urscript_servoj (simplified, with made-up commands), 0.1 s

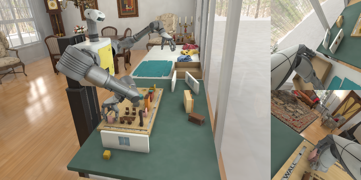R joints 90 85 -122 132 -70 72 47, 250 -328 40, -1 0 -100, -100 1 1, 36, tips 14 24 134, 25 76 136, 7 76 135, -11 46 61. L joints -5 81 34 115 99 -83 -8, 473 540 236, 0 0 -100, -87 50 0, 104, tips 9 10 133, 25 -112 135, 7 -113 135, -11 -113 131. Torso joints 638. Base. Camera 645 -1125 596, -26 87 -41, 96 25 -8
right: servoj([1.5621, 1.4909, -2.1340, 2.2972, -1.2256, 1.2611, 0.8216])
right: rq_move(166)
right: set_thumb([0.014, 0.024, 0.134])
right: set_index([0.025, 0.076, 0.136])
right: set_middle([0.007, 0.076, 0.135])
right: set_ring([-0.011, 0.046, 0.061])
left: servoj([-0.0943, 1.4164, 0.5873, 2.0011, 1.7271, -1.4433, -0.1355])
left: rq_move(0)
left: set_thumb([0.009, 0.010, 0.133])
left: set_index([0.025, -0.112, 0.135])
left: set_middle([0.007, -0.113, 0.135])
left: set_ring([-0.011, -0.113, 0.131])
set_torso([0.638])
set_base([0.000, 0.000, 0.0000])

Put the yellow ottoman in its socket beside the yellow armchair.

right: servoj([1.5788, 1.5082, -2.1272, 2.3075, -1.2137, 1.2817, 0.8211])
right: rq_move(148)
right: set_thumb([0.014, 0.020, 0.134])
right: set_index([0.025, 0.080, 0.136])
right: set_middle([0.007, 0.080, 0.135])
right: set_ring([-0.011, 0.043, 0.068])
left: servoj([-0.0953, 1.4156, 0.5886, 2.0016, 1.7270, -1.4436, -0.1356])
set_base([0.000, 0.000, 0.0004])
